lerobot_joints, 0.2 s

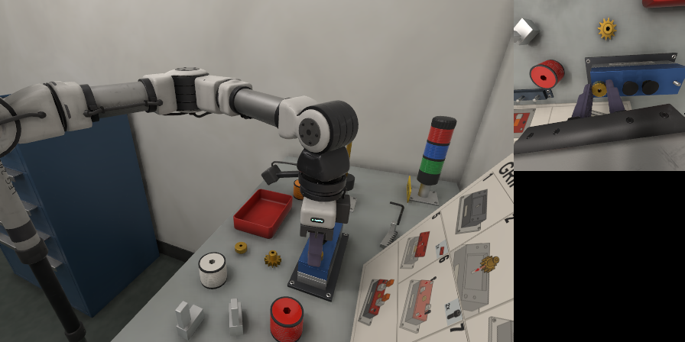R joints -37 90 92 99 90 88 143, 748 -115 73, 0 -1 -100, 42 91 0, 24. Torso joints 627. Base. Camera 594 -458 409, 14 89 -44, 99 -17 -2
{"j1.pos": -37.0, "j2.pos": 90.2, "j3.pos": 91.6, "j4.pos": 99.2, "j5.pos": 90.1, "j6.pos": 88.0, "j7.pos": 142.5, "grip.pos": 22, "t1.pos": 626.5, "forward.pos": 0.0, "left.pos": 0.0, "turn_left.pos": 0.0}

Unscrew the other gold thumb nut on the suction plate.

{"j1.pos": -37.0, "j2.pos": 90.5, "j3.pos": 91.8, "j4.pos": 99.2, "j5.pos": 89.9, "j6.pos": 87.8, "j7.pos": 114.4, "grip.pos": 0, "t1.pos": 626.6, "forward.pos": 0.1, "left.pos": 0.0, "turn_left.pos": 0.0}
